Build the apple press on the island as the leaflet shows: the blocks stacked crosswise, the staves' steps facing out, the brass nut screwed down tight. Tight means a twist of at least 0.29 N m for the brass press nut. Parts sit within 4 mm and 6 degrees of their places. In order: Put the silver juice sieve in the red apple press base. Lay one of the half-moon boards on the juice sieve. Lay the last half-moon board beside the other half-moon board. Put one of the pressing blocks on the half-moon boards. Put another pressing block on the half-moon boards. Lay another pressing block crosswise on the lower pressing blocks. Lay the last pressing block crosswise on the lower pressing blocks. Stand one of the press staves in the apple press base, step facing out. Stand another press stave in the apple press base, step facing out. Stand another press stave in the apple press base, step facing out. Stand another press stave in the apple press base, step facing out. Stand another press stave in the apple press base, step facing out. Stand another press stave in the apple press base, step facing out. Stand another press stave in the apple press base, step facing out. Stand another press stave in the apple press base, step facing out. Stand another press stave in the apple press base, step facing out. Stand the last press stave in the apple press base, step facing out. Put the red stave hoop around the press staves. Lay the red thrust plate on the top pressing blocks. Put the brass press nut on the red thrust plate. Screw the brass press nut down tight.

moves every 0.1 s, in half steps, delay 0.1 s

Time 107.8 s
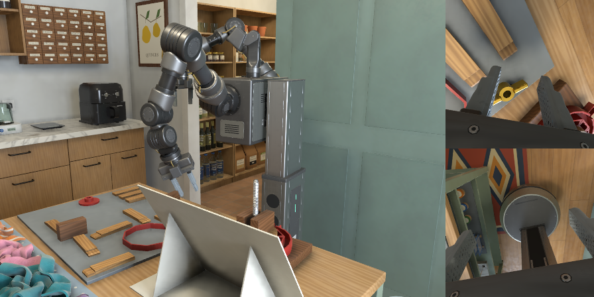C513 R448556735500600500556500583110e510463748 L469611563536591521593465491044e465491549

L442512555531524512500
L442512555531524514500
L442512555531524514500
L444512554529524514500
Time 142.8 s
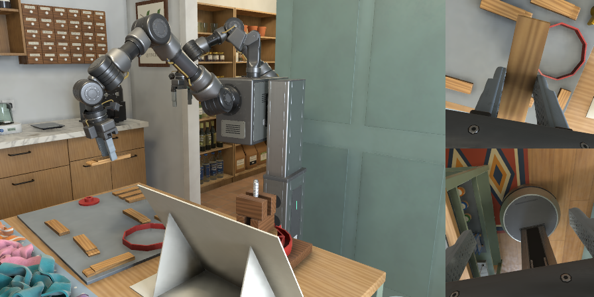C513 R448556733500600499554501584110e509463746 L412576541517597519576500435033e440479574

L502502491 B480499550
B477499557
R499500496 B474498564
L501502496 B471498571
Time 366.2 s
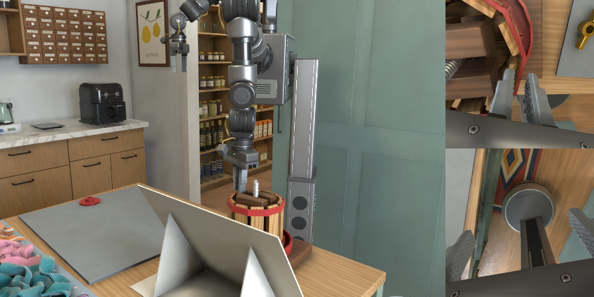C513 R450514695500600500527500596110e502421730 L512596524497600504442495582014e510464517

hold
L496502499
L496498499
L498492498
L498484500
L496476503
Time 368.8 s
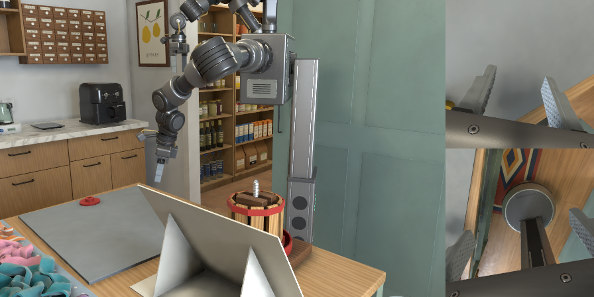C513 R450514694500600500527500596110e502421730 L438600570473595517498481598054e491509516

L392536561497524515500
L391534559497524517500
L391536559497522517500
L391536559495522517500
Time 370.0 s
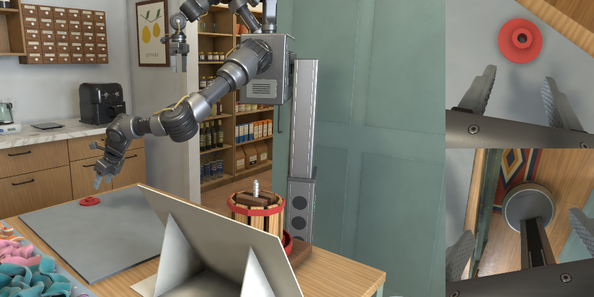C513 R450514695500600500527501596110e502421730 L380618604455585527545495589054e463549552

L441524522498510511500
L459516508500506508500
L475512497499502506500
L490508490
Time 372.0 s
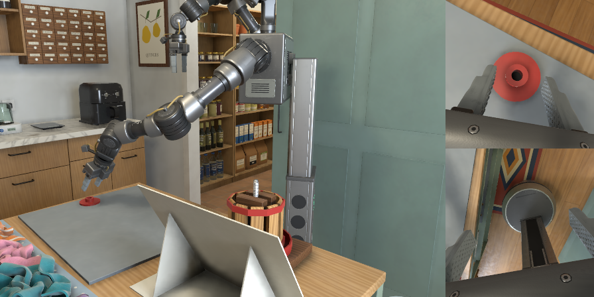C513 R450514694500600500527500596110e502420727 L368623609451582529551500586054e457551563

L487520509
L485522509
L487524507
L490522502
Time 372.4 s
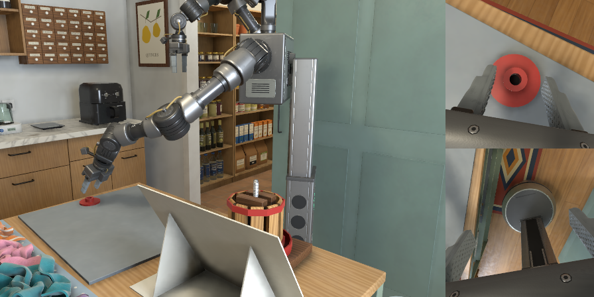C513 R450514695500600500527500596110e502420728 L367626611451582529551500586054e456552566

L494518499
L495512497
L497508495
hold
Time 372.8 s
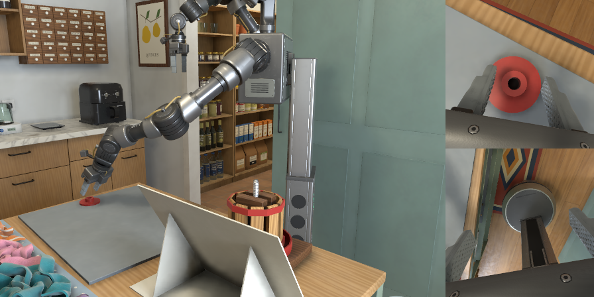C513 R450514695500600499527501596110e502420727 L366628611451582528551500586054e455553568

hold
hold
hold
hold
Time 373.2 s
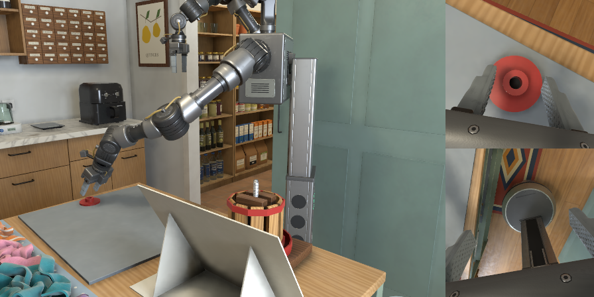C513 R450514695500600500527500596110e502420727 L366628611451582528550500586054e455553568

hold
hold
L497508496
L496512499
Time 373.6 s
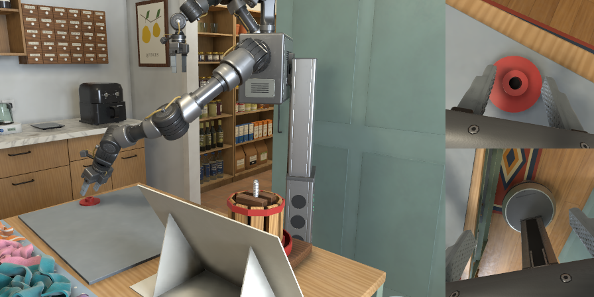C513 R450514694500600500527500596110e502420727 L366628611451582528550500586054e455553568

L494518501
L494522501
L494526501
L492528502
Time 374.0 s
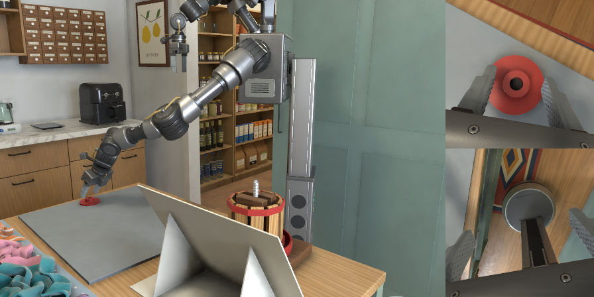C513 R450514695500600500527501596110e502420727 L365631611451582528551500586054e454553571

L492526502
L492522502
L492516502
L494512499
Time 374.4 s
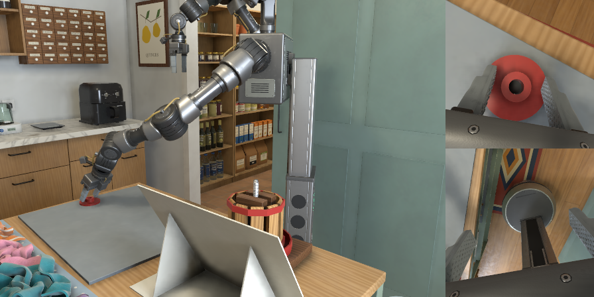C513 R450514695500600500527500596110e502420727 L364635612451582529551500586054e453554574

hold
hold
hold
L496506499500500500460
L496506499500500500460
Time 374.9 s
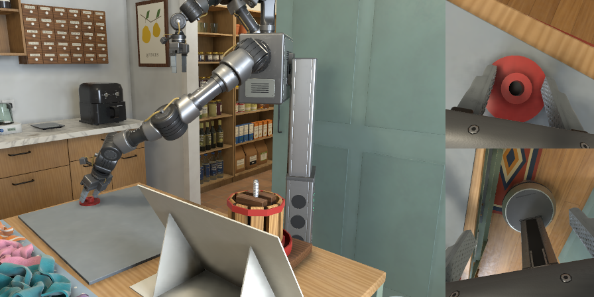C513 R450514695500600500527500596110e502420727 L364635612451582528550500586054e453554575

L496504499500500500460
L498504498500500500462
hold
hold
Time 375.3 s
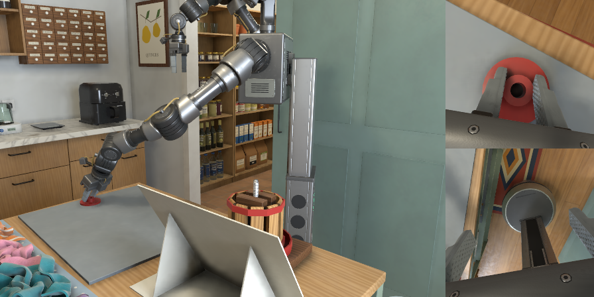C513 R450514695500600500527500596110e502420727 L364635612451582528550501586031e453554575

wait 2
L496500499
L498494498
L497484496500502500500
L503476493
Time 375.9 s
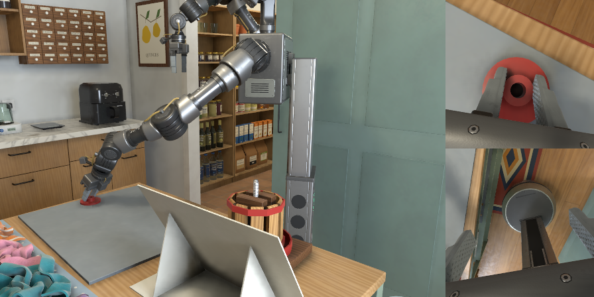C513 R450514695500600500527500596110e502420727 L364635612451582528550501586031e453554575

L512468487500504498500
L527462480498508498500e513484442
L541458469495512497500
L557458460495518495500
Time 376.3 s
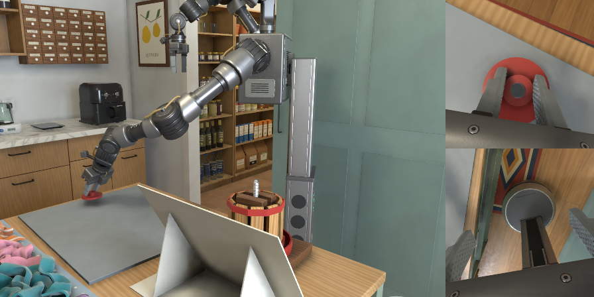C513 R450514695500600499527501596110e502420727 L368627610452583529554502584031e455552567

L574462450493522495500
L586464442493526495500
L598470438493530493500
L599470433493530493500
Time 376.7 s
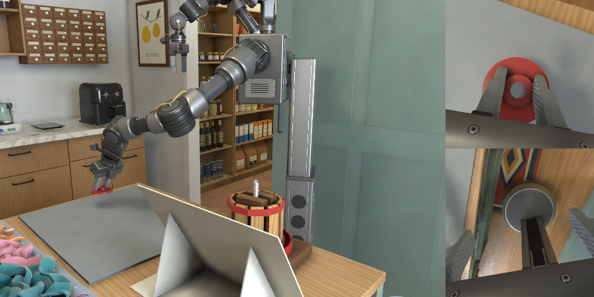C513 R450514695500600500527500596110e502421727 L383619600459586531566504575031e462547551

L601470433493530493500
L601470433493530493500
L601470435495532493500
L599470435495532493500
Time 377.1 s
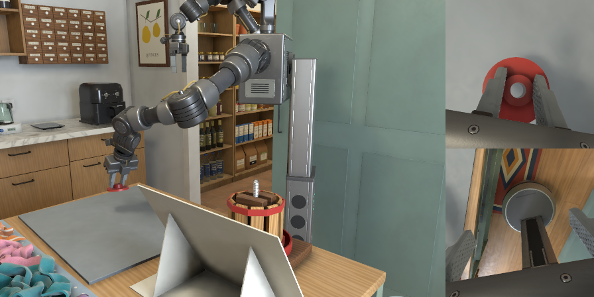C513 R450514694500600500527500596110e502421727 L403613588470589533580505560031e473537534

L601470435496532493500
L601470433497532495500
L599470435497532495500
L598468439497532495500
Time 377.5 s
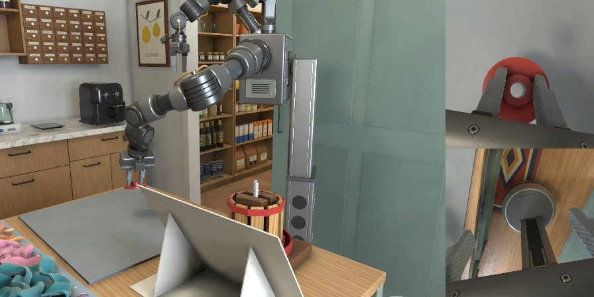C513 R450514694500600500527500596110e502421728 L423607574480591536591503542031e484522522

L598466441499532494500
L597466444499534494500
L597466444501534496500
L598464441501532496500e539376492
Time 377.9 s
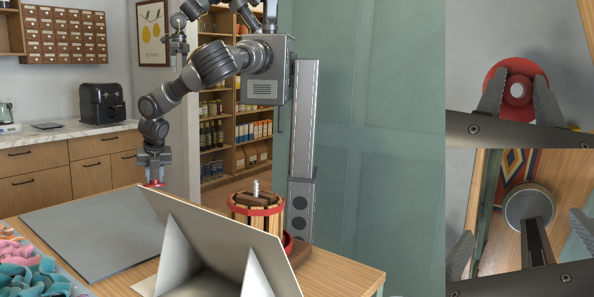C513 R450514694500600500527500596110e502421730 L443600562491592539598500521031e492503515

L599466435501532496500e533382502
L600468431503532495500e532392506
L602470428505532495500
L600468429505532497500
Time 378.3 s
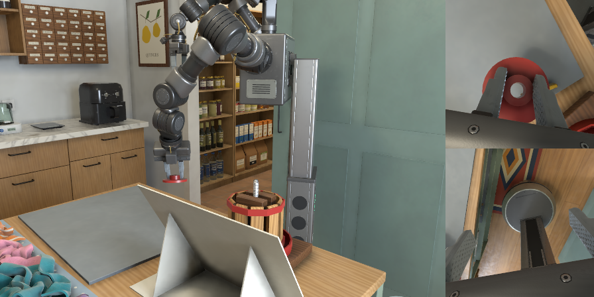C513 R450514695500600499527501596110e502421730 L463593550502591541600498499031e498482514

L598468431505530497500
L599466435505530497500
L598466439507530496500
L598464439507532496500
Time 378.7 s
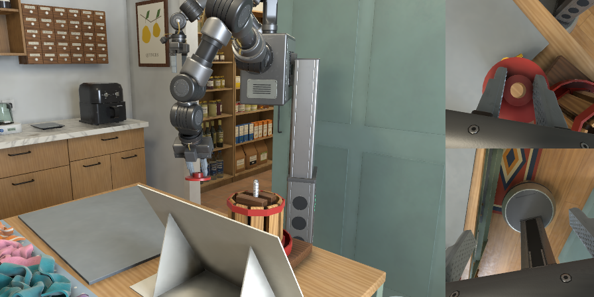C513 R450514694500600500527500596110e502421730 L486586536514589543597497476031e502465518

L599466435507532496500
L599468435509530496500
L599472433509528496500
L595474436509528496500
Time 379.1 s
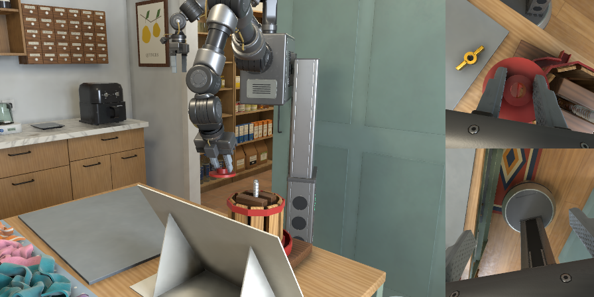C513 R450514694500600500527500596110e502421730 L504580525523586545591497458031e502460520

L583480447510526498500
L571486455510522498500
L554494467506516499500
L540498474504512497500
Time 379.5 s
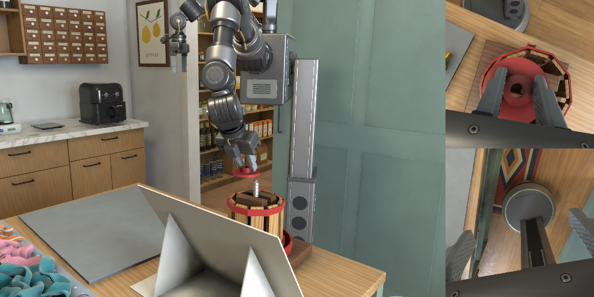C513 R450514694500600500527500596110e502421730 L520576514531583546583500444031e501459521

L521502484504508497500
L510504490
hold
hold
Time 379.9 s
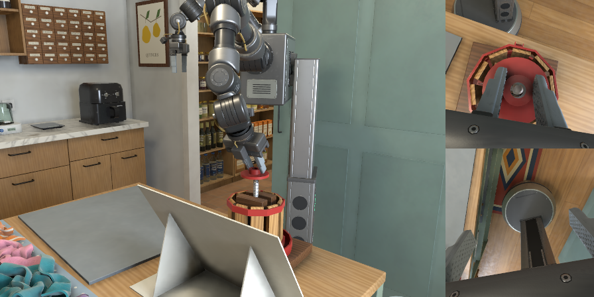C513 R450514694500600500527500596110e502421730 L525576511534582546580500440031e500462520

hold
hold
hold
L498500498
L499498496
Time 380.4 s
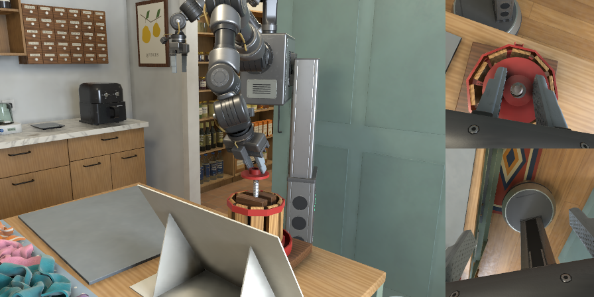C513 R450514694500600500527500596110e502421730 L525576511534582546580500440031e500462520

L499498496
hold
hold
L498502500
L498504502
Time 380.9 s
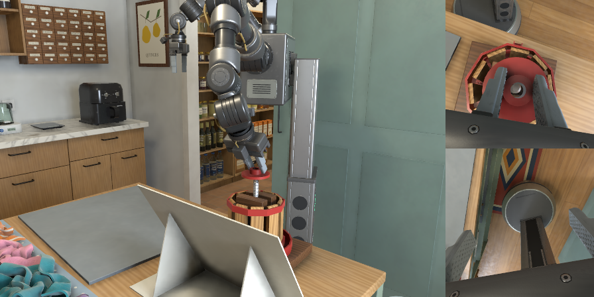C513 R450514694500600500527500596110e502421730 L525576510534582546580500440031e500462520

L498506502
L498508502500502502500
L498512502
L500516502
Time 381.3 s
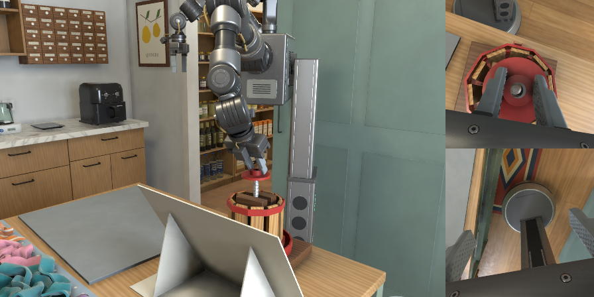C513 R450514694500600500527500596110e502421730 L525577511534582546580500440031e500462519

L500518502
L498522502
L496526503
L496530501
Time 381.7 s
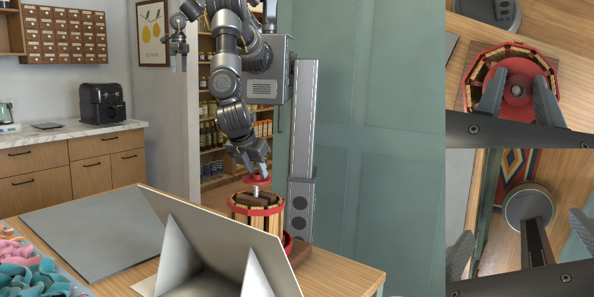C513 R450514694500600500527500596110e502421730 L526580511534582546580501440031e500465518

L498532498
L498532500
L498530500498500500500
L496526503
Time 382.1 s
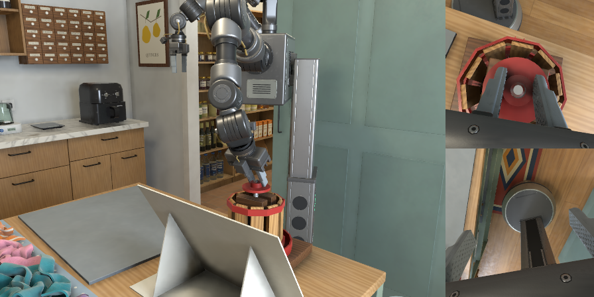C513 R450514694500600500527500596110e502421730 L526586511534582546580501440031e500470516

L496520501
L496514501
L498510500
hold
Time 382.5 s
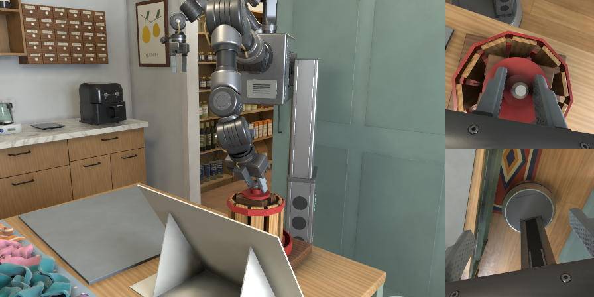C513 R450514694500600500527500596110e502421730 L526591511534583545580500440031e500474515

hold
hold
L498504500500500500517
hold
hold
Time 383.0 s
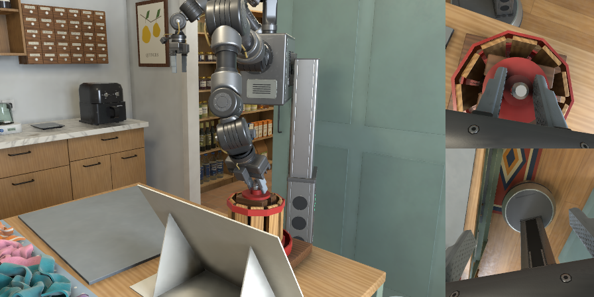C513 R450514694500600500527500596110e502421730 L526591511534582545580501440031e500474515

hold
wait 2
L496502499
L496498499
L495492497
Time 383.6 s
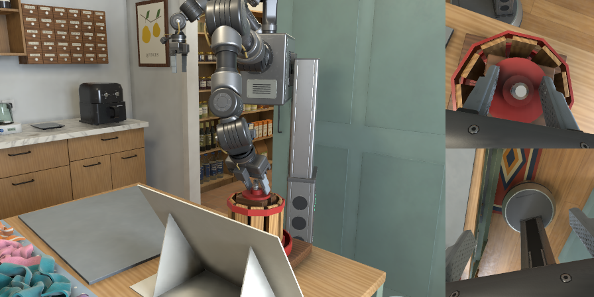C513 R450514694500600500527500596110e502421730 L526591511534583545580501440048e500474515

L493484497
L491476496
L489472498498498498500
L486464501496494499500
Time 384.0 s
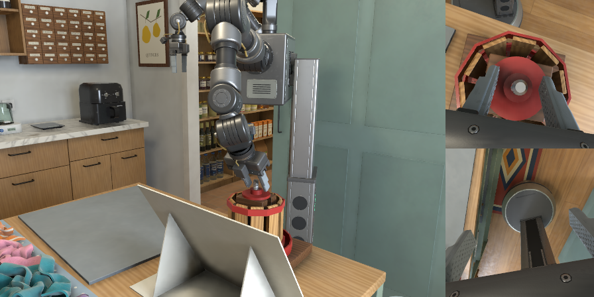C513 R450514694500600500527500596110e502421730 L525588510534583545580501440048e500472516

L481460506494492499500
L474460511489486498500
L467464519485482497500
L458470527481476498500
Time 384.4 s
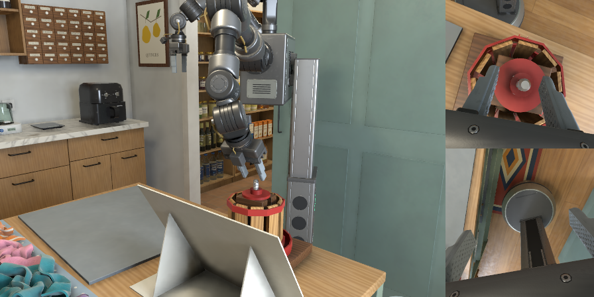C513 R450514694500600500527500596110e502421730 L521579512531585542584496446048e501461520

L454478534479472496540
L450492537477468496540
L448504537477468498540
L446520537475466499540
